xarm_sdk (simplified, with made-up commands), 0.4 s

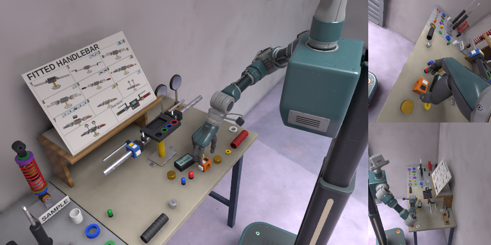R 361 36 78, 1 0 -100, 30 95 0, 61, tips 15 9 124, 24 85 125, 7 85 125, -10 40 66, -22 39 59. Base. Camera 14 817 924, 38 -68 -62, -88 -46 -3
arm.set_servo_cartesian([360.9, 35.7, 78.3, 180.0, 0.3, 162.3])
arm.set_gripper_position(542)
arm.move_thumb(15.1, 8.5, 124.0)
arm.move_index(23.8, 84.6, 125.0)
arm.move_middle(6.5, 84.8, 125.3)
arm.move_ring(-9.7, 40.2, 66.0)
arm.move_little(-21.5, 38.9, 59.2)
base.move(0.0, 0.0, 0.0)

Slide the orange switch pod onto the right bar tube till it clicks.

arm.set_servo_cartesian([360.7, 35.2, 50.7, 180.0, 0.3, 162.3])
arm.set_gripper_position(544)
arm.move_thumb(14.9, 8.2, 124.0)
arm.move_index(23.8, 84.8, 125.0)
arm.move_middle(6.5, 85.0, 125.4)
arm.move_ring(-9.8, 40.5, 65.6)
arm.move_little(-20.8, 38.9, 58.4)
base.move(0.0, 0.1, 0.0)
